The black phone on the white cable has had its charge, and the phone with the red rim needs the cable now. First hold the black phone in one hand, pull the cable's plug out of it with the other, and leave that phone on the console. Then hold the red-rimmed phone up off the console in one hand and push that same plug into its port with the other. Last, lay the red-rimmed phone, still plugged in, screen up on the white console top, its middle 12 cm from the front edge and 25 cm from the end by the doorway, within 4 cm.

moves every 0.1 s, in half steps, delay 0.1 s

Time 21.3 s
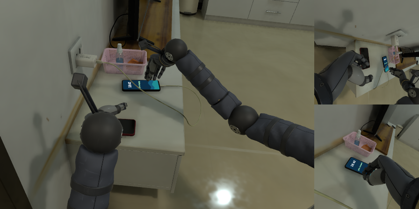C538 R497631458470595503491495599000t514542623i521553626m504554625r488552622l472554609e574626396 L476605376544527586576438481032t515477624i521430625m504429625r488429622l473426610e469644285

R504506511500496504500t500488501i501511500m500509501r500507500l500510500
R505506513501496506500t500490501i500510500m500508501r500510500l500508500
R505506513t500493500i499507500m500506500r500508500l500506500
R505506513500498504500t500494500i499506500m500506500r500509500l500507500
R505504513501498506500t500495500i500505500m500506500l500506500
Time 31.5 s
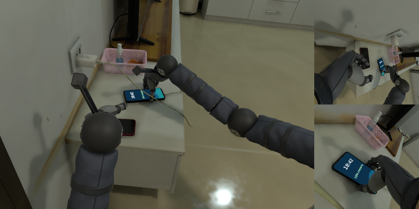C538 R499651459496600501471498596072t516504625i520591626m503591625r487590622l473588609e574628395 L476605376544527586576438481032t515477624i521430625m504429625r488429622l473427610e469644285

R503500501501502502500 L503500505500498500500t500498500i500503500m500503500r500503500l500503500
R508494502 L509500511t501489498i500504499
R514482501501504502500t503559481 L516500519501496497500t500498500i500502500
R516468500501506506500 L520500526501494497500t501488497i500506499m500503499
R511454496501510513500 L525498534502492496500t499504501i500500501m500501500
R504442491499512519500e511498507 L530500540502490496500
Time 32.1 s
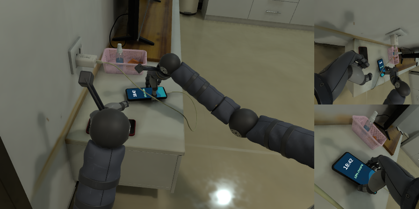C538 R501647459492600501475497597072t516504625i520591626m503591625r487590622l473588609e577629396 L479605381541526587576437484018t516467623i521435624m504433625r488432622l473429610e472643291

R492434486499514526500t501559481r501491500e506496506 L535500544502488496500i500497501m500499501
R485430483499516531500 L535500549502488496500
R484430481499518533500 L536500550502488496500e510480533
R483432480499518533500e501496502 L538500549504488495500e494466522
R486440476499516533500e512496509 L535502549504488495500e495466524
